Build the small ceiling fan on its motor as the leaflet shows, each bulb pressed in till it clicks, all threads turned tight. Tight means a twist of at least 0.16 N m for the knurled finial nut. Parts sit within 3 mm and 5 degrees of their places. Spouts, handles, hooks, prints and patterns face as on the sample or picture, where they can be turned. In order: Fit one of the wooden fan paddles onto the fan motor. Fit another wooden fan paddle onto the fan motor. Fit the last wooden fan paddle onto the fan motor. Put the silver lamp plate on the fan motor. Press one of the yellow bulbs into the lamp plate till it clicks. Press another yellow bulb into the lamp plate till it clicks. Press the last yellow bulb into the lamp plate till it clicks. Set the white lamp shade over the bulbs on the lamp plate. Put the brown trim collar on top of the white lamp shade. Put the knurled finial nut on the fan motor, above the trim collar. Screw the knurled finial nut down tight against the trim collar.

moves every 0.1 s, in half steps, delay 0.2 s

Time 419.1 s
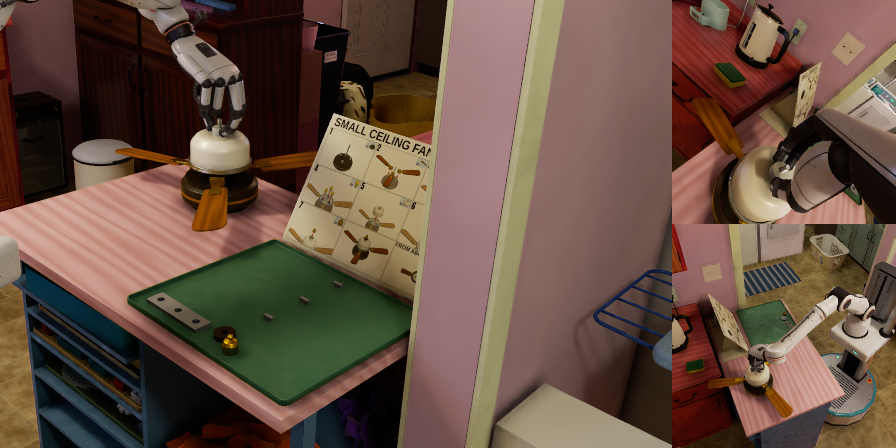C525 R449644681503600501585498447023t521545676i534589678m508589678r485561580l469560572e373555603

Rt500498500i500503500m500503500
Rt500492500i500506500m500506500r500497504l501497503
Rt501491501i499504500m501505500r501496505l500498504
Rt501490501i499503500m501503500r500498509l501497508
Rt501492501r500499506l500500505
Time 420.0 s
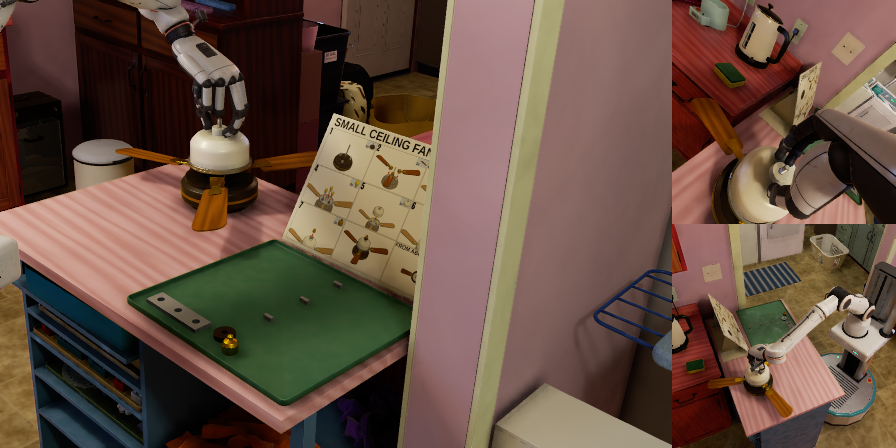C525 R449644681503600501585498447042t522533677i534597678m509597678r486557589l469557580e373555603

R500454498t500505500r500500503l500500502
R500464498
R500480498
R500492498l501499501
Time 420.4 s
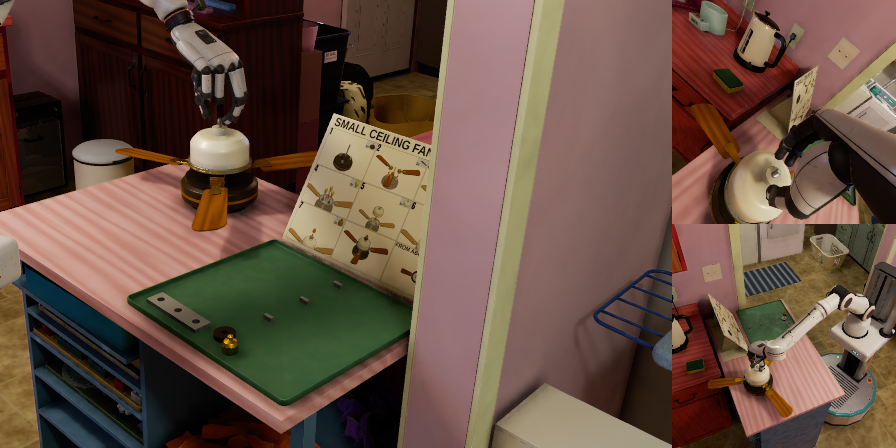C525 R449635681503600501585498447040t522535677i534597678m509597678r486557593l469557583e372553601

hold
R498498498
hold
Rt499499500i500503501m500499500
Rt499488502i498515503m499490495
Rt499470503i495533503m498470468
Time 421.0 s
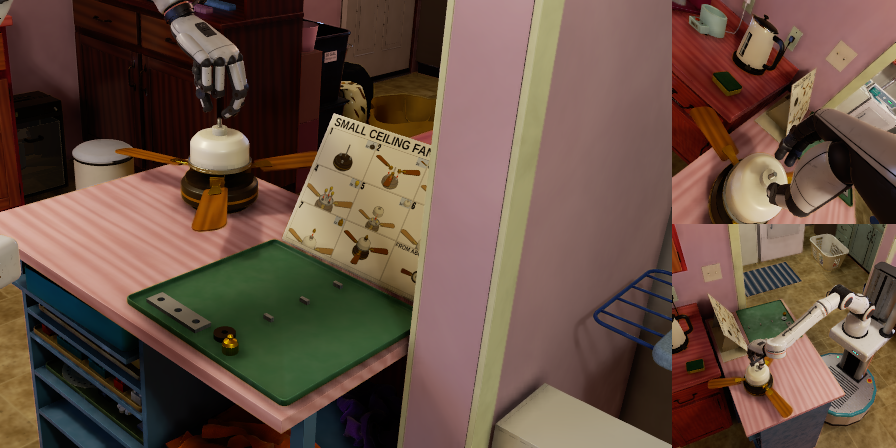C525 R449633681503600501585498447039t522536677i534597678m509597678r486557594l470556584e372553601

Rt500461501i493542499m499468445
Rt501464497i493533496m498482443
Rt501476495i495521495m500493465
Ri497508497m501498487
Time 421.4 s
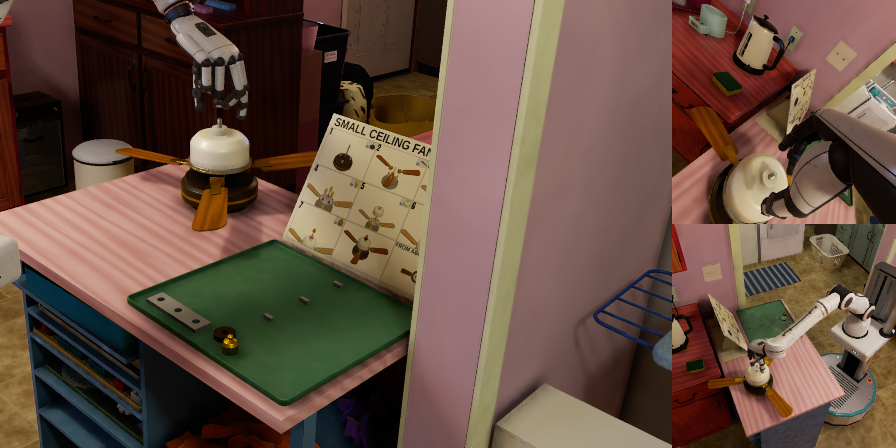C525 R449633681503600501585498447077t521502679i529635681m506564633r486557594l470556584e372553601

Ri496503498m501499492
Ri496502499
hold
hold
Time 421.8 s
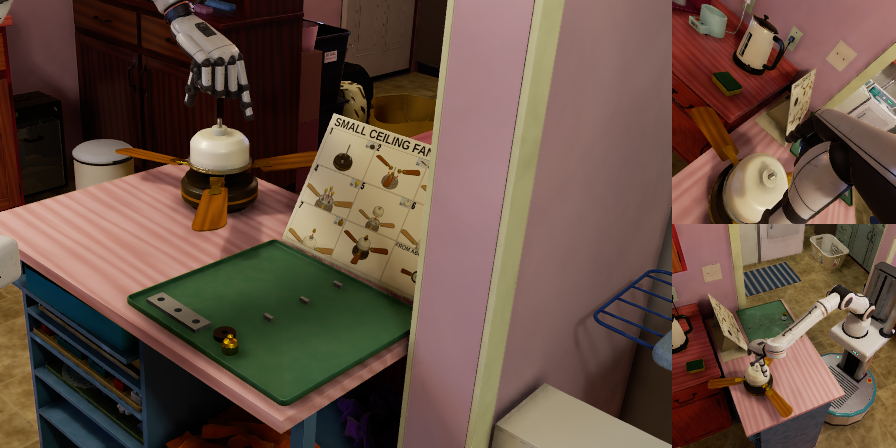C525 R449633681503600501585498447097t522484675i523644678m508562608r486557594l470556584e372553601

hold
hold
R501482494500502500500t500509502i500497501
R501466486500506500500t500514502i500491502
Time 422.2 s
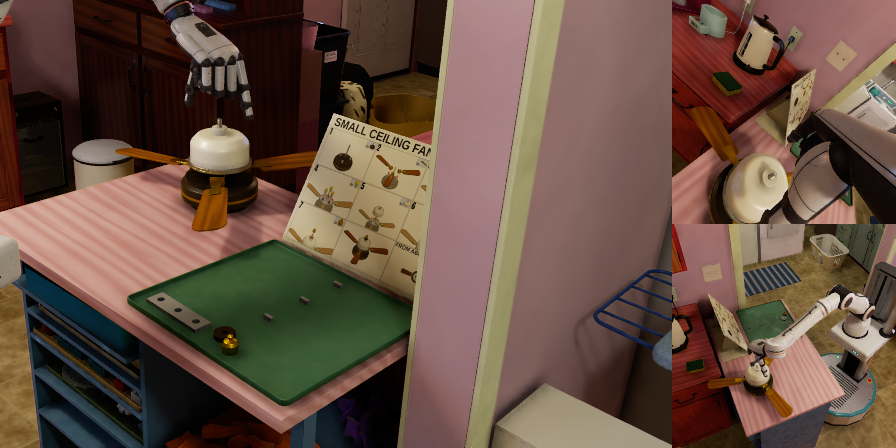C525 R449633681503600501585498447100t522484675i522649676m508562606r486557594l470556584e372553601

R503468466500516500500t500516501i500489502
R508484444500528500500t500511500i500490501
R509502433500534500500t500509500i500489500
R509518429498536502500t500511500i500490500
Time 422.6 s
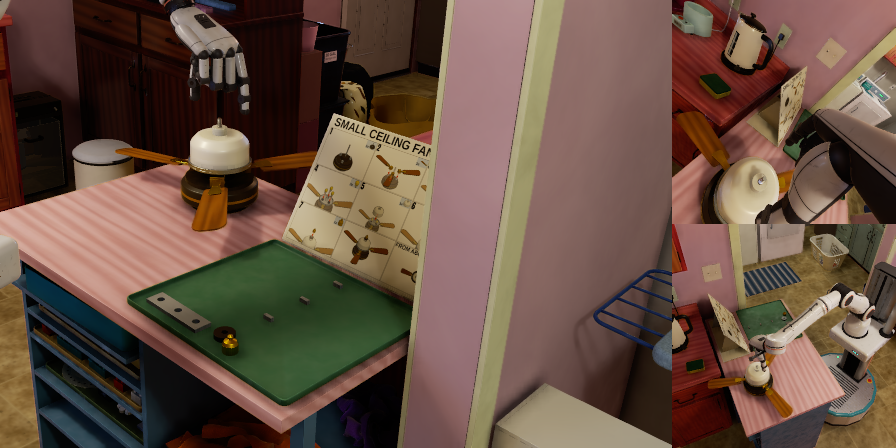C525 R450628676503600501579498439079t522500677i522638678m508562606r486557594l470556584e372552600

R509526429498536502500t500512500i500490500
R511528427498536502500t500510500i500490500
R509526427498536502500t500509499i500490499
R509526429498536500500t500509495i500490499
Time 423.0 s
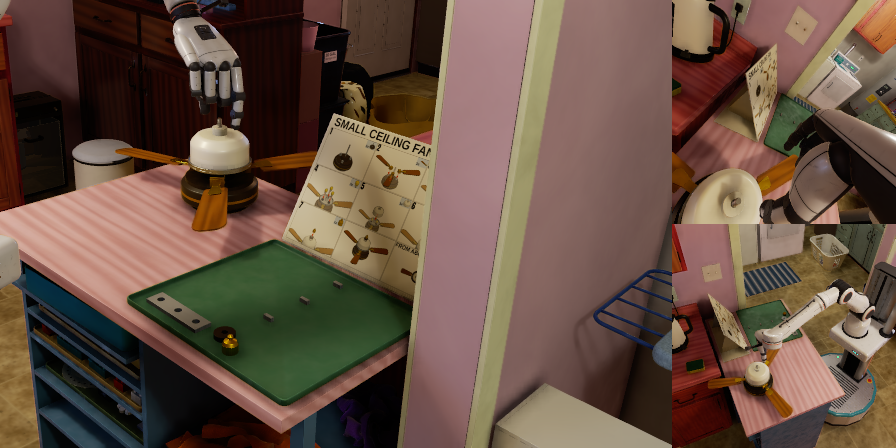C525 R452633659503600500558499418057t522514677i522623679m508562606r486557594l470556584e376549595

R509526427498538500500t500509490i500489491
R510526425500538502500t500509483i500488484
R509524429500536502500t500505488i502488481
R509526429498536502500t501504491i501496491
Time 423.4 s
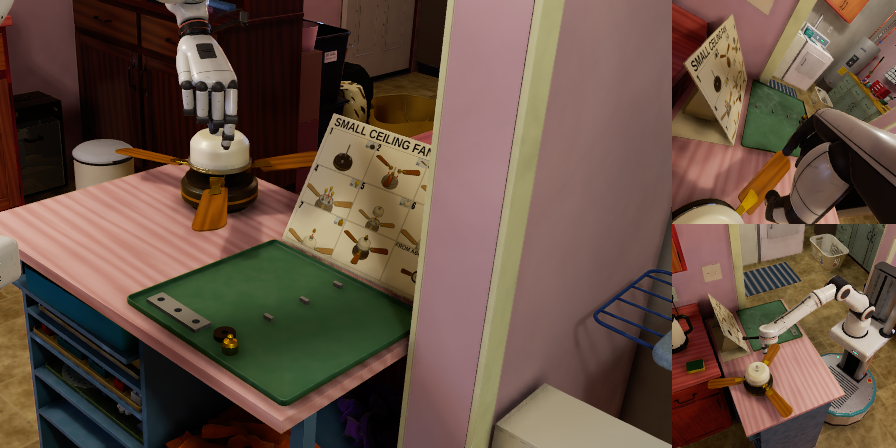C525 R454638646503600500536499407039t522525670i522609673m508562606r486557594l470556584e378548593

R509526429498536502500t501505493i501496494
R509526427498536500500t501505495
R509524429500534500500t501503497
R509524429500536502500t502501499
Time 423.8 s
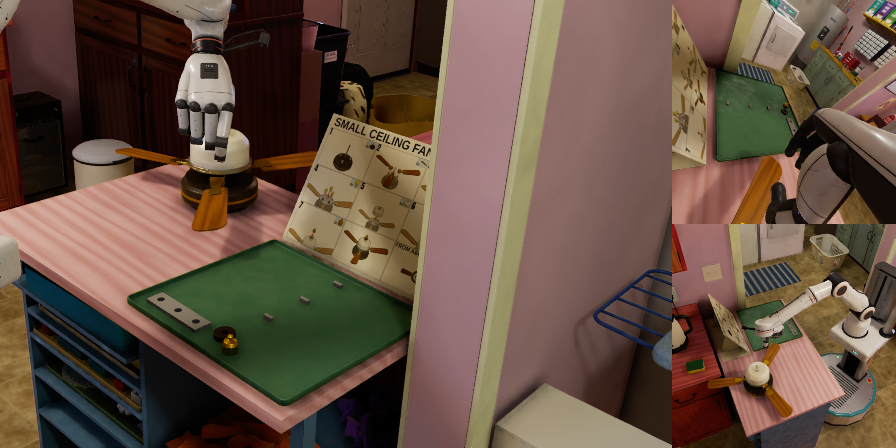C525 R456644630502600499509499400028t523532656i523600658m508562606r486557594l470556584e383548589

R509524429500536502500t500500499
R509526431498536502500t499500500
R507526428498536500500
R509526429500536500500
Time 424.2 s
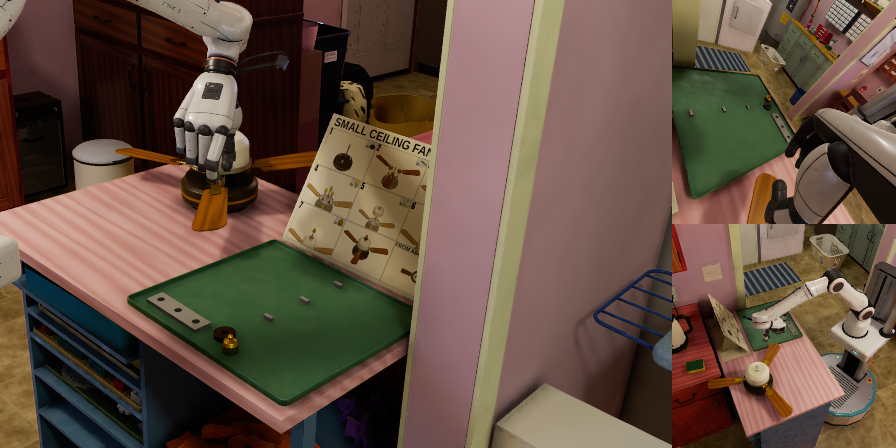C525 R459650615501600500482500402025t524534654i523599656m508562605r486557594l470556584e388547584

R507522430500534500500
R509524429500534502500
R509524429500536502500
R509524429500536500500
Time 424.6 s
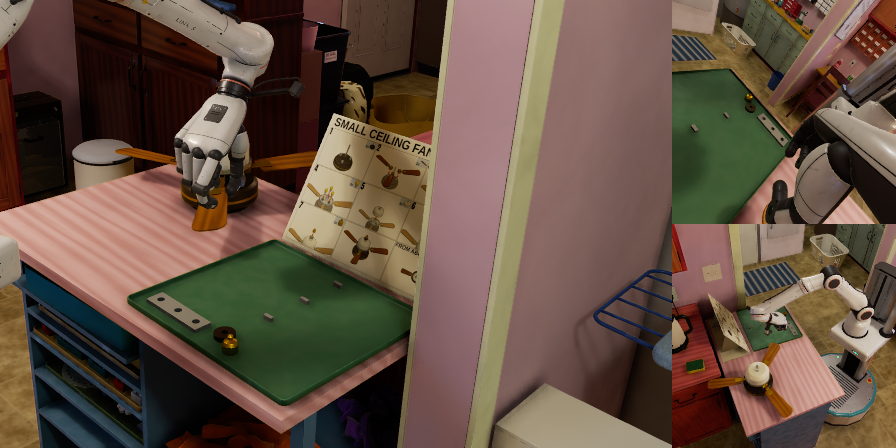C525 R461657598501600499453500412025t523534654i523599656m508562605r486557594l470556584e394548576

R507524430500536500500
R507524430500536500500
R509524429500536500500
R509524429500534500500
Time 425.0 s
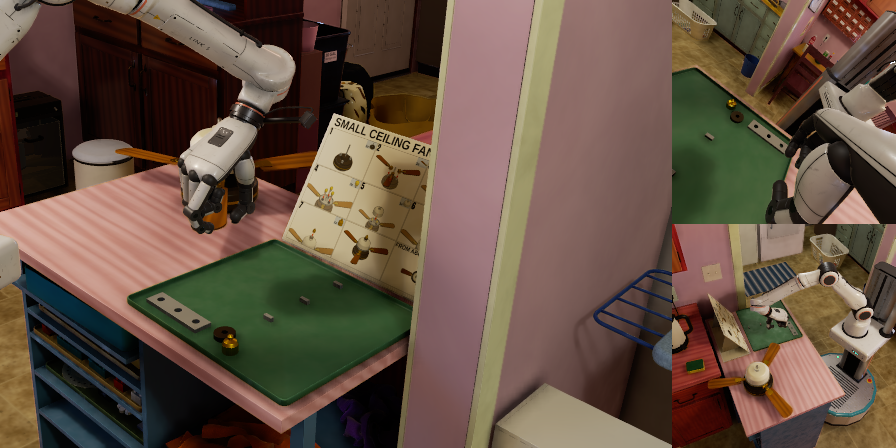C525 R463663582501600499430500429025t523534654i523599656m508562605r486557594l470556584e400549569

R507524430500534500500
R507524430500536500500
R509524431500534500500
R509524431500534500500
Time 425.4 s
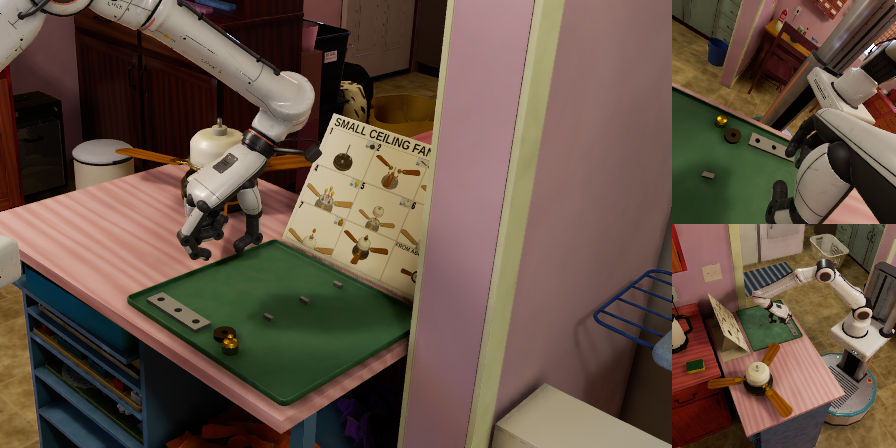C525 R465668568500600499415500447025t523534654i523599656m508562605r486557594l470556584e405551563

R507524428500536498500
R507524430500536498500
R507522434500532500500
R508520442500528500500
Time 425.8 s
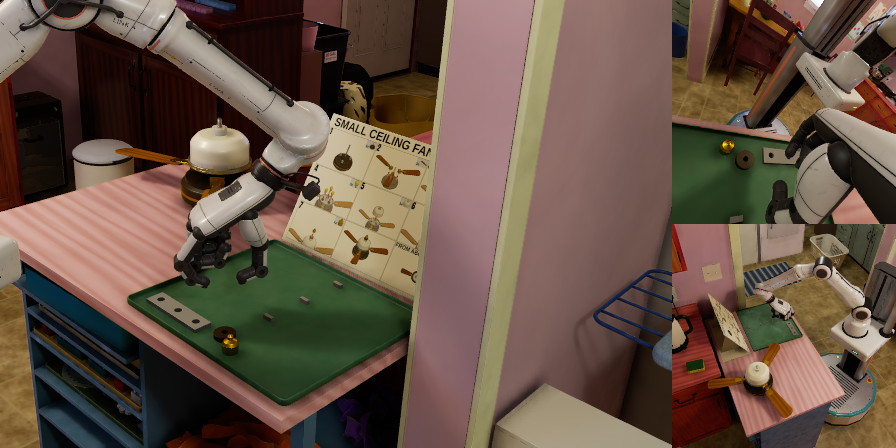C525 R467675551500600500403500476025t523534654i523599656m508562605r486557594l470556584e411555551

R504516456500522498500
R501508472500514498500
R499502486
R498500498500502500500
